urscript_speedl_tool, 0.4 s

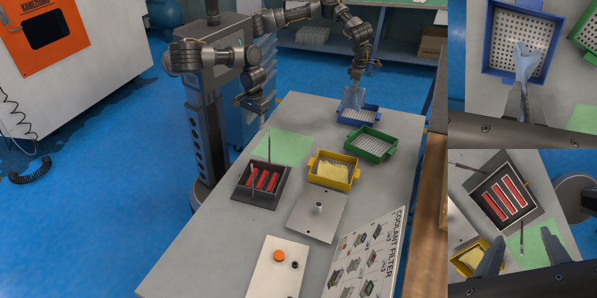R 55 758 1053, 0 100 0, -70 0 71, 55. L 586 855 1427, 0 100 0, -51 0 -86, 6. Base. Camera 1041, -6 64 77, 100 9 0

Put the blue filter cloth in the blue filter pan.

speedl(in_tool([0.000, 0.000, 0.000, 0.00, 0.00, 0.00]), a=5) # right
rq_move(127) # right
speedl(in_tool([0.082, -0.027, 0.007, 0.00, -0.01, -0.02]), a=5) # left
rq_move(240) # left
set_base([0.000, 0.000, 0.000])
